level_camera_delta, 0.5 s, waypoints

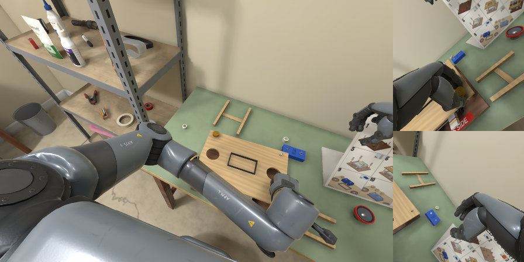R 450 388 281, 1 100 -1, 8 1 100, 30, tips 17 24 123, 26 70 124, 6 70 125, -13 40 67. L 257 566 165, 0 100 0, -50 0 -86, 29, tips 17 -24 124, 26 -69 125, 6 -70 124, -13 -40 66. Base. Camera 1494, 0 80 60, 100 0 0

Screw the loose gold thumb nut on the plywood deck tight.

R499500500500500500501t500500500i500499500m500500500r500500500 L499500500500500500488t500494500i500506500m500506500r500500500 B500500500
